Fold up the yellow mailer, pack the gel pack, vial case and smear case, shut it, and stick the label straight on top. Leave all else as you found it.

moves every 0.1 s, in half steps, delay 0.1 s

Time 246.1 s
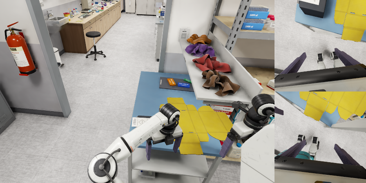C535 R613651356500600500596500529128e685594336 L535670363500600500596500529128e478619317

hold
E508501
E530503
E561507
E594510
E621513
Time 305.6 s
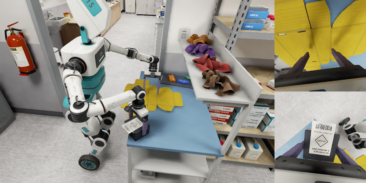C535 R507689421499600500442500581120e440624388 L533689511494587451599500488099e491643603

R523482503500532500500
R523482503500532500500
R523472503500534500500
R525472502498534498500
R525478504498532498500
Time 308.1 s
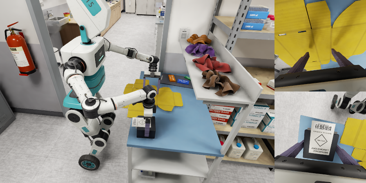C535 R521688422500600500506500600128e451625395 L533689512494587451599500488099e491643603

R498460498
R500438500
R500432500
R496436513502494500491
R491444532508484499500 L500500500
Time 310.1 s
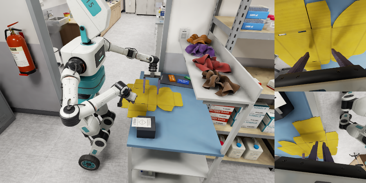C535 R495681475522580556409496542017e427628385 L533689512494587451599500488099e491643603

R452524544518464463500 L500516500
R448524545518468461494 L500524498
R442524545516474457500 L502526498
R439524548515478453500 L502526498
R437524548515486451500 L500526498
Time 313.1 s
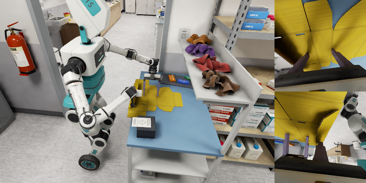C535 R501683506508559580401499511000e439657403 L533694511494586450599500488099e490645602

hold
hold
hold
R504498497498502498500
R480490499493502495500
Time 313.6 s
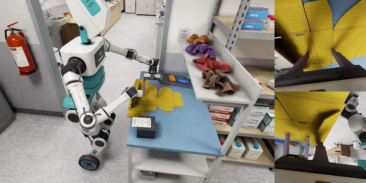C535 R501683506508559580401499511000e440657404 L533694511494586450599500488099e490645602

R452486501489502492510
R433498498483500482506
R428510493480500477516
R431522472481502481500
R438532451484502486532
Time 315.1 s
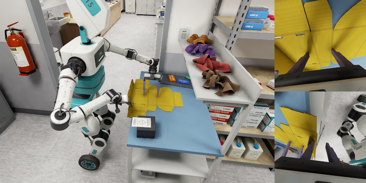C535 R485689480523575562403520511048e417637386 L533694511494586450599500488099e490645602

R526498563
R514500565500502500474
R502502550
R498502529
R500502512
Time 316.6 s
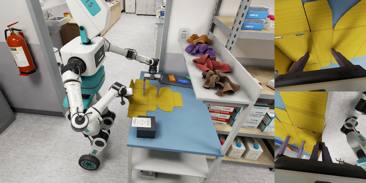C535 R491688497524575562403521512008e431652396 L533694511494586450599500488099e490645602

hold
hold
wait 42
L498522502502500500495
L487506520500500498500
L473486545497500494486
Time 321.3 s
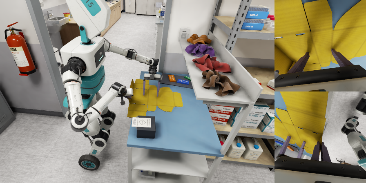C535 R491688497524575562403521512007e431652396 L533694511494586449599500488098e489646604

L461482571495502493500
L454484578493502491491
L450492581493502491500
L450494581491502491491
L450494581491502493500
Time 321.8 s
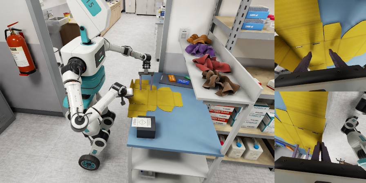C535 R491688496524575562403521512007e431651396 L521691531501583444599491488068e473644630

L452494580491500493490
L452494580491500493500
L450496581491502493492
L450496579491502493500
L445496573493502493500
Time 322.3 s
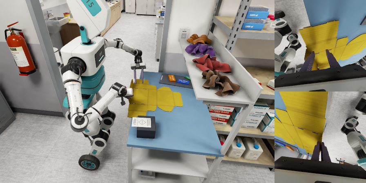C535 R491688496524575562403521512007e431651396 L508689554507578437598483489049e448627651

L429504554495502497500
L414514534
L408520520500500500500
L412520510
L446512480
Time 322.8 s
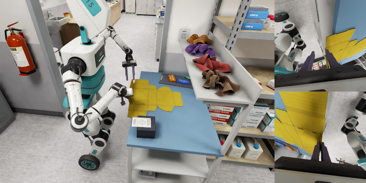C535 R491688496524575562403521512007e431651396 L486692565509575435597479489049e433601655

L485504454
L514498449
L532494459
L548490470
L555488477
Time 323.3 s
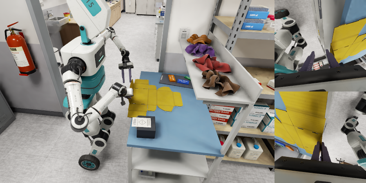C535 R491688496524575562403521512007e431651396 L486692554508575435597479489049e439616654

L555488473
L547490462e539564480
L531492451e543558475
L515494443498500498488
L500498437
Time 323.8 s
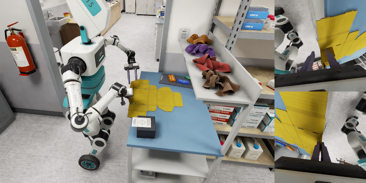C535 R492688496524575562403521512007e431651396 L497689544508576435597480489049e450633648

L491500441500500500473
L490502459
L493502481500500500461
L493502493
hold
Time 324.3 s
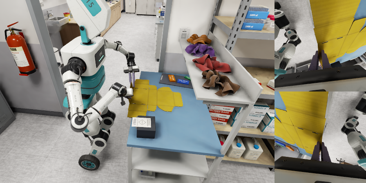C535 R492688496524575562403521512007e431651396 L496689534508576435597480489007e455640643

hold
hold
hold
R502502500501498504503 L502500498499502504510
R506502497499498508514 L506500497499502508514
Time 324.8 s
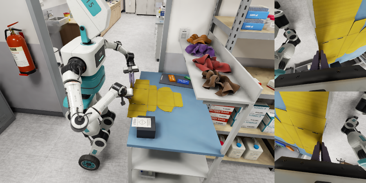C535 R492688496524575562403521512007e431651396 L496689533509576435597480490006e455640644

R511500494500498510500 L512498498499504508500
R513500490500498510526 L512500502501504508517
R512500476499500508500 L514498514502502510500
R508498462501500508505 L515498530500500510500
R502498445 L514500550
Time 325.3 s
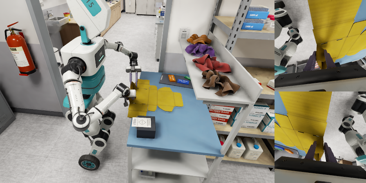C535 R494688491516576563401511512036e433649395 L500689536501576435599489489033e457640642

R500498435498496500504 L512500561502502500506
R514500445488484490500 L522500551510514488500
R532500461477472479504 L538500535517526477503
R545500475470466474500 L547500519520532473500
R548498482469464472504 L550500508523534468504
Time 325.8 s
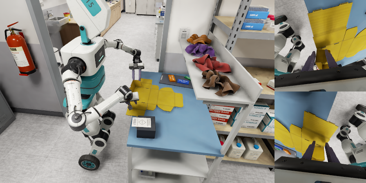C535 R499688479515582556402521495044e431645392 L506689548502581442595480474042e456636645

R548498486469464472500 L551498502525536466500
R548498486468462475503 L549496502525538468507
R548498486468460477500 L547498501524538470500
R549500488473458480500 L540500496524538472511
R545502493476454488500 L526500486527540476500
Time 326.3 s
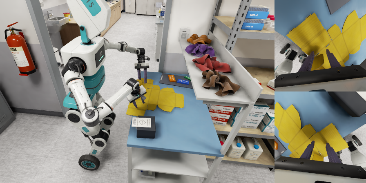C535 R513688474518592535422535448051e449643400 L520688548510592461566464434064e470640634

R544504497475450496505 L515502477527542482513
R542504497476450500500 L508504474528544485500
R542504497478450501500 L504504473526544486513
R542506497478448501500 L504502473526544486500
R542506497478448499504 L506502473528544485513
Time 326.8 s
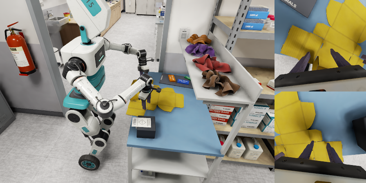C535 R524689474506597522453522415056e463639410 L523689542513597479531476408090e481640623

R544504495478450499500 L506502473528544485500
R540502496480454499500 L506504473526542488507
R524502498488470498500 L507514479521536491500
R508502499 L506528485515526492500
L501538492507512495500
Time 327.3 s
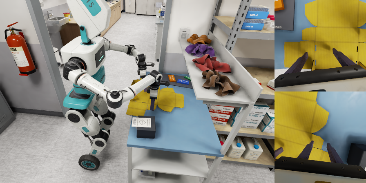C535 R533690473500600507489507401060e474633422 L525692535520598497490499401110e491638608

L499538496502504498500
L500524500
L498520500
hold
hold
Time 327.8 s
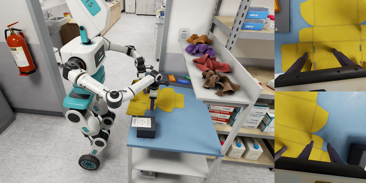C535 R533689473501600507488507401060e474633422 L525695535522598497488500401110e491639608

R502500500
hold
R504500499
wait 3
R501514506498506500500
R502528510498512500500
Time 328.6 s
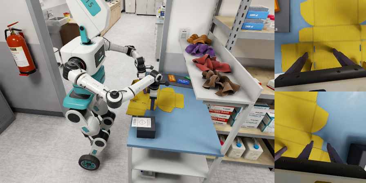C535 R533689473501600507488507401060e474633422 L525695535521598497488500401110e491639608

R500532512500514502500
R500530512500512502500
R500518514500508500500
R504506516
R506502515
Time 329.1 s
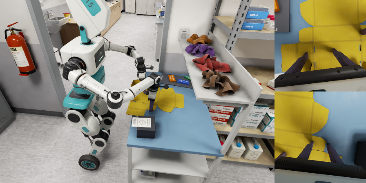C535 R533696476501600506478506403060e475636424 L525695535521598497488500401110e491639608

R506498513
R504486512
R504468515504498499495
R508454523506498499500
R509448531512500496481
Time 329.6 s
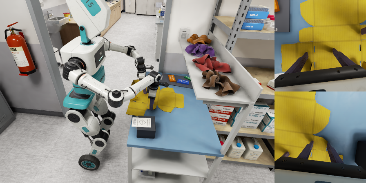C535 R533691478501600506477506403060e477633427 L525695535521598498488500401110e491639608

R513450545523500494500
R517464568533498493489
R520494574531498493500
R519528572527498494500
R515556560520500497500
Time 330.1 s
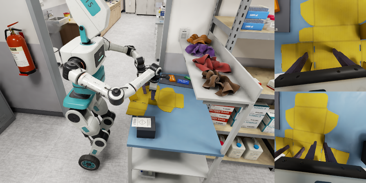C535 R536679489505597524478524405032e477632427 L525695535522598497488500401110e491639608

R513574543514500498500
R509566529512500498500
R505542517508500497500
R504526510
hold
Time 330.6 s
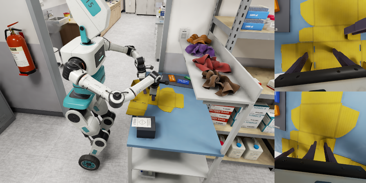C535 R539692501508593536479537409032e475641430 L525695535522598497488500401110e491639608

hold
L522498511501502508488
L548480525500506514469
L572474535497508519500
L581482540495510521460
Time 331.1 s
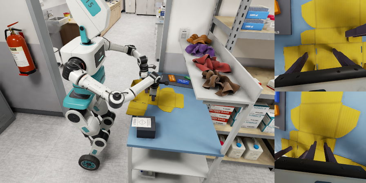C535 R539692501508593536479537409032e476640430 L530693537516599498486500401110e492637608

L583492542495512521470
L577502539497510519490
L548522525498506510500
L519540507
R503510504 L503532495
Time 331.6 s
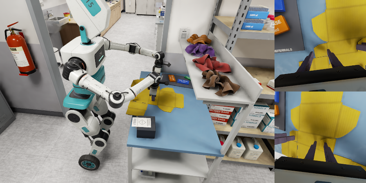C535 R539692501508593535479536409032e476640430 L549694547498600493478493403060e495632602

L500512488
L499506482
L497502480
L498488484
L497472482496502501494
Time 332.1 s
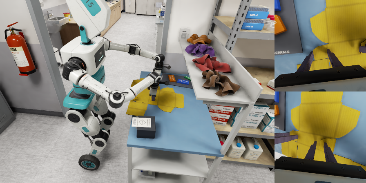C535 R539692501508593535479536409032e476640430 L549696545499600495478495402061e496632601

L494456475494502501500
L492448465488500504480
L488450447477500506500
L483466428467502507489
L485494429469502507500
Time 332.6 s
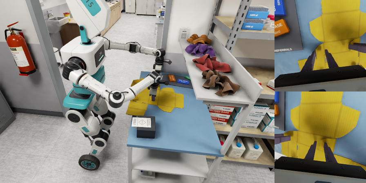C535 R539692501508593535479536409032e476640430 L548683541497599488479488403041e497628600

L488514435473500506500
L486536439479500505500
L490548451485500504500
L493548469490500502500
L497542482494500501500
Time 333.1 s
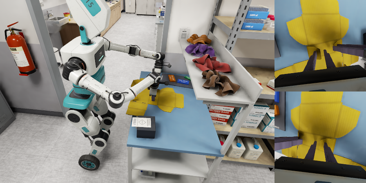C535 R539692501508593536479536409032e476640430 L544690523492594466479465409031e495637597

L499526492
hold
hold
R501486492492500503500
R496466476483500505497
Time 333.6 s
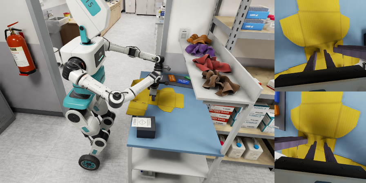C535 R539692500508593535479536409032e476639431 L543692522492593465479464409031e495637597

R492464459473500510500
R487480445466498517490
R489500445466498526500
R488514451470498529478 L502510498
R491512471483498519500 L504490510506500499500
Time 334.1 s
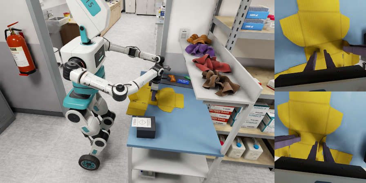C535 R536687488492599508477506403011e483628439 L543692522492593465479464409031e495637597

L508470523517500495500
L513464543530500495500
L513472555538502500500
L515488554542502508500
R498506500500500500500 L510498549539502514500
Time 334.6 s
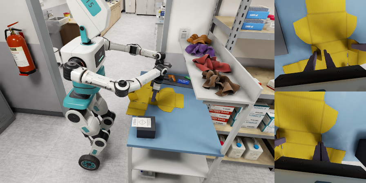C535 R535687486487599502477500403001e483628441 L545686530493599485478484404031e498630594

R496504501498500488500e490514477 L499500531524502512500
R490500502494500473500 L488498514509500507500
R488496502492500465500 L481496507503500506500
R488498502492500465500 L481496505501500506500
R488500502492500465500 L482498503501500504500
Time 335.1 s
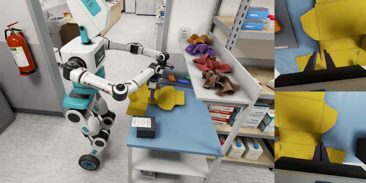C535 R533686486508600498477499403001e479630431 L544685538483598504478500403031e500625587

R488500502492500465500 L480500503501500506494e500494510
R488500502492500465500 L474512504501500506500e500494514
R488502502492500463500 L471524507501500506490e497500521
R488502502492500463500 L477532506e498506514
R488504502492500463500 L490530504500500502500
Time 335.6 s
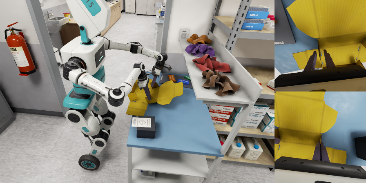C535 R529684487540591490477499403001e475633424 L537688539479598505478500403022e500625591

R488504502492500465500 L496518501
R488506504493498467500 L500506500
R494506503495498479500
hold
hold
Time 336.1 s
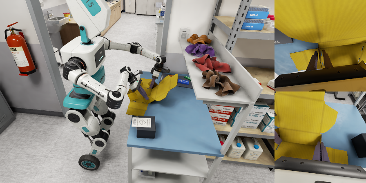C535 R526684488562577485477499403001e474635424 L536691539478597505478500403021e500626591

hold
L501502496500500500493
L503502493500498500478
hold
hold
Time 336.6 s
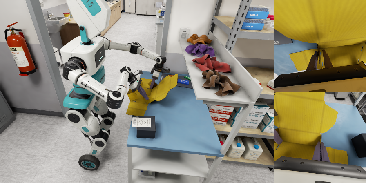C535 R526684488562577485477499403001e474635424 L536692539478597506478501402004e500626590

hold
R502506500502498498528
hold
hold
hold
